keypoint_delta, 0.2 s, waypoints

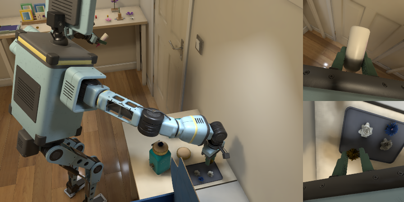R 296 1096 817, -1 100 0, -75 -1 -66, 29. L -336 950 1741, 66 60 45, 56 1 -83, 35. Base. Camera 1139, 0 65 76, 100 -1 0

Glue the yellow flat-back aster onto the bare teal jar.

R490456514493501499506501499 L500500500497499503502499495 B500500500
